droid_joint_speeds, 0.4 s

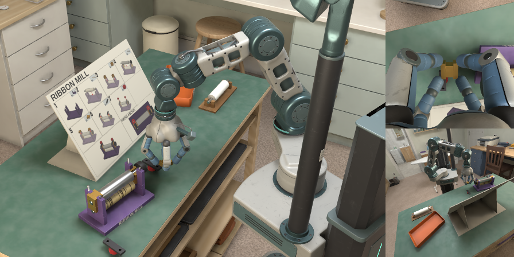R joints 37 -103 21 96 0 63 11, 360 262 93, 0 0 -100, 59 81 0, 38, tips 0 -29 157, 28 0 157, 0 28 158, -29 0 157. Torso joints 512. Base. Camera -579 1028 1090, 59 -55 -59, -67 -74 2

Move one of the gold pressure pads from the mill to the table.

[0.10, -0.07, 0.20, 0.29, 0.00, -0.49, -0.04, 0.85, 0.000, 0.000, 0.000, -0.001, -0.003, -0.002, 0.000, 0.000, 0.000, 0.000, 0.000, 0.000, 0.000, 0.000, 0.000, 0.000]
